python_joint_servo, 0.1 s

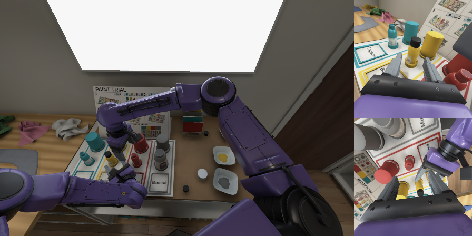R joints 106 14 70 84 -46 -90 43, 513 -2 167, 1 1 -100, -76 66 0, 77. L joints 95 2 40 104 -117 -120 6, 531 75 75, 94 25 -24, 26 -97 0, 57. Torso joints 765. Base. Camera 122 -38 684, 63 -34 -70, -47 -88 0
right.servo_j([1.850, 0.242, 1.214, 1.473, -0.811, -1.563, 0.750])
right.gripper.move(0.077)
left.servo_j([1.654, 0.040, 0.702, 1.823, -2.042, -2.101, 0.100])
left.gripper.move(0.057)
torso.move(0.765)
base.move(0.000, 0.000, 0.000)

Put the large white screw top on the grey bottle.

right.servo_j([1.936, 0.460, 1.185, 1.762, -0.823, -1.555, 0.870])
left.servo_j([1.655, 0.040, 0.702, 1.823, -2.041, -2.102, 0.100])
